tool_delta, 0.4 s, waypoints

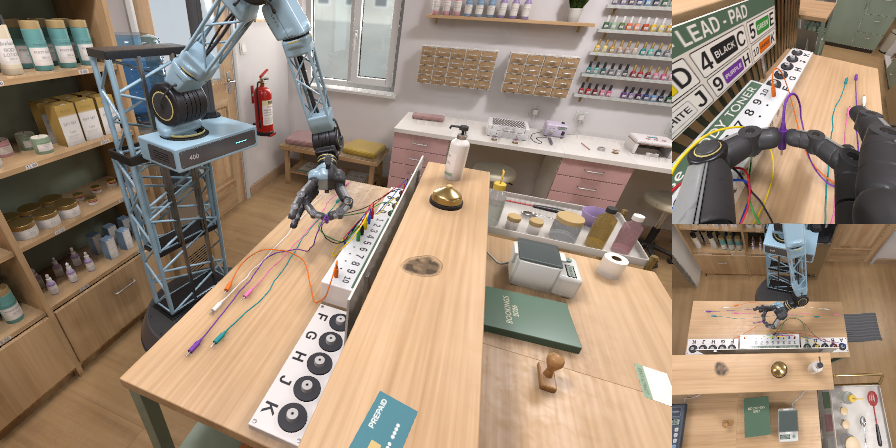R -5 521 878, 2 54 -84, -100 3 -1, 4, tips 0 -16 158, 30 94 176, 0 11 160, -30 95 176. Camera 682, 2 52 85, 100 -4 0

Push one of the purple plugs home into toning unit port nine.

R554503583516541490496t500507496m500488493r500500500
